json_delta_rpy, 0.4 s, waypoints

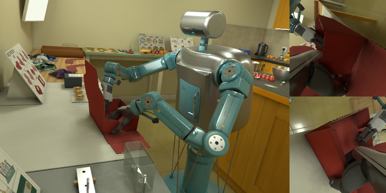R 605 -116 26, 53 -17 -83, -9 96 -26, 10, tips 15 34 123, 21 60 124, 4 58 124. L 578 99 20, 63 9 -77, -17 99 -3, 27, tips 16 -26 124, 22 -68 125, 4 -67 125. Base. Camera 784 923 458, -36 -88 -31, -93 35 10

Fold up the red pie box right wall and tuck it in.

{"right": {"position": {"x": 0.6, "y": 2.3, "z": -1.1}, "rotation": {"roll": 0.3, "pitch": -0.5, "yaw": 0.0}, "grip": 0.01, "thumb": {"thumb_x": 2.2, "thumb_y": 23.8, "thumb_z": -8.8}, "index": {"index_x": -0.9, "index_y": -12.7, "index_z": -3.9}, "middle": {"middle_x": 0.8, "middle_y": -10.0, "middle_z": -3.6}}, "left": {"position": {"x": -1.4, "y": 2.9, "z": -12.1}, "rotation": {"roll": 1.4, "pitch": 1.3, "yaw": 0.0}, "grip": 0.12, "thumb": {"thumb_x": 0.6, "thumb_y": -10.7, "thumb_z": -2.6}, "index": {"index_x": -1.1, "index_y": 8.0, "index_z": -1.7}, "middle": {"middle_x": 0.0, "middle_y": 5.2, "middle_z": -1.1}}, "base": {"forward": 0.0, "left": -0.4, "turn_left": 0.0}}
